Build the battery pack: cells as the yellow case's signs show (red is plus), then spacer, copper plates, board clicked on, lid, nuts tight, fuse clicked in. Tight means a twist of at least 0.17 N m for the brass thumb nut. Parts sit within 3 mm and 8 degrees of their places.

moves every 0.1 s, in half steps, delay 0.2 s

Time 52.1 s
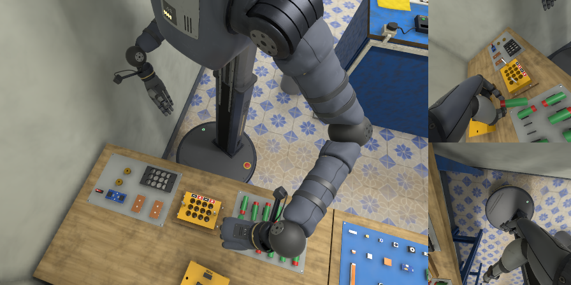C564 R449694380561537430479593531096t515488623i521606624m504606625r487607622l472604602e473629467 L509676266501599485598496478004t514467624i519441626m507455562r490458557l478459551e583628327

L436494567439496514500e469522646
L435504565439496514500
L439516563441494511500t505483494i500518492e454500641
L444530558443494511500t505485495i499516493e454488621
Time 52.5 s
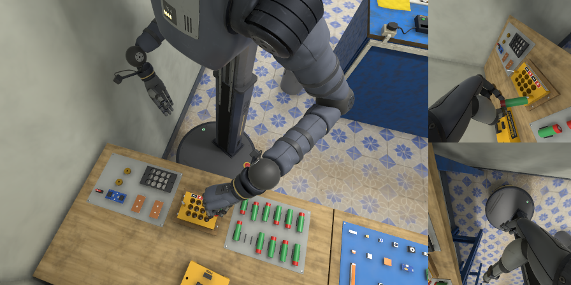C564 R449694380561537430479593531096t515488623i521606624m504606625r487607622l472604602e473629467 L495673279493583445599498483004t515467624i519440626m507455562r490457556l478459551e577632357

L456544545447496510500t505482494i501518493e458488591
L471550530457498508500t502484495i502515495e466494555
L488536512474500505500t500486496i502513496
L498516502t499491498i501509498
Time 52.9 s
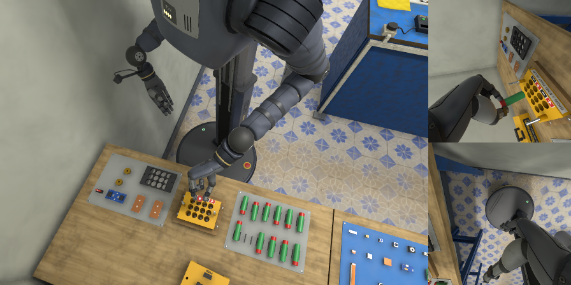C564 R449694380561537430479593531096t515488623i521606624m504606625r487607622l472604602e473629467 L484679289490555417599499488005t519468624i516441625m507455562r490457556l478459551e568630377

Li501510497
L500500498
hold
Li501509497
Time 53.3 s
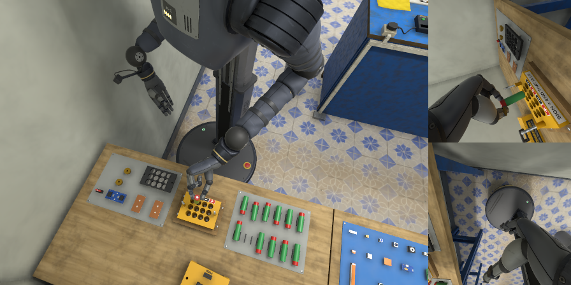C564 R449694380561537430479593531096t515488623i521606624m504606625r487607622l472604602e473629467 L484682289489548413599500488006t518468625i515440626m507455562r490457556l478459551e568630378

L500502500500500498500t499491497
L498508500500500488500
L496514499500500480500
L496516499501500484500
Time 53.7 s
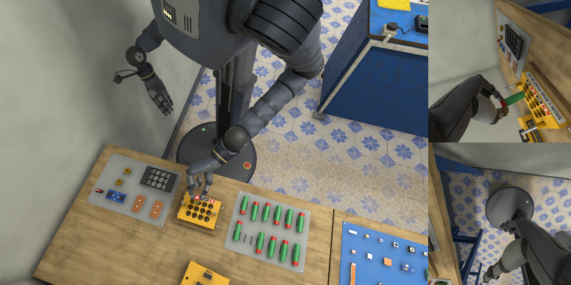C564 R449694380561537430479593531096t515488623i521606624m504606625r487607622l472604602e473629467 L483682289490548413599498488006t517468624i515440626m507455562r490457556l478459551e566631378

L498518500
L500518500
L502516500
L500510500
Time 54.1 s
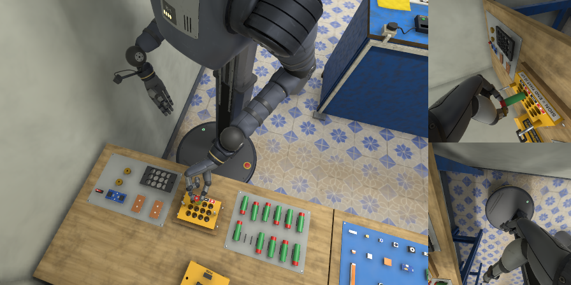C564 R448694380561537430479593531096t515488623i521606624m504606625r487607622l472604602e473629467 L483686289495549413599489488006t517468624i515440626m507455562r490457556l478459551e562633379

hold
hold
hold
L502516500
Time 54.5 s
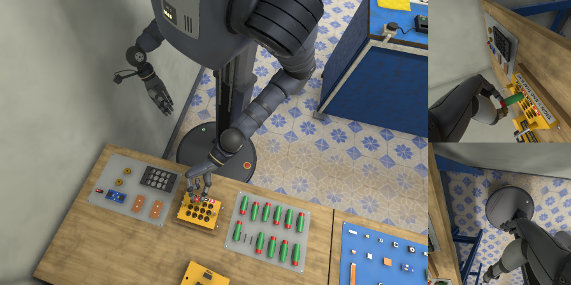C564 R449694380561537430479593531096t515488623i521606624m504606625r487607622l472604602e473629467 L483688289494549413599489488006t517468624i515440626m507455562r490457556l478459551e562633379

L502530500
L500532500t499491498i502510497
L500524500
L500514500
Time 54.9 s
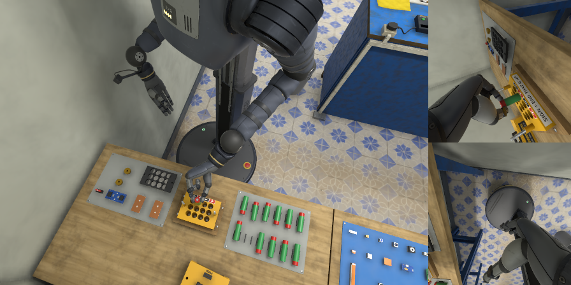C564 R449694380561537430479593531096t515488623i521606624m504606625r487607622l472604602e473629467 L483692289494549413599489488006t517468624i515440626m507455562r490457556l478459551e562634378

hold
hold
hold
Lt499496499i501505499
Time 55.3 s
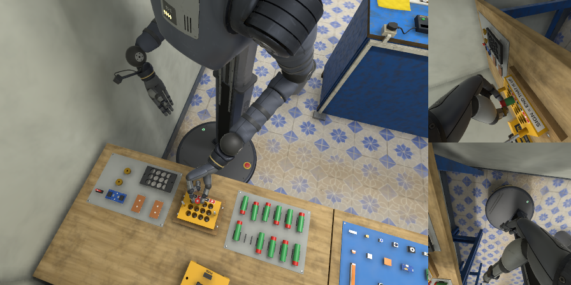C564 R449694380561537430479593531096t515488623i521606624m504606625r487607622l472604602e473629467 L483694289494549413599489488006t517468625i516440626m507455562r490457556l478459551e562634377

Lt499500500i500501500
L500502500t500502500i500499500
Lt500503500i500498500
L500500500t500503500i499496500
Lt499505500i499494500m500500502r500501502l500501501
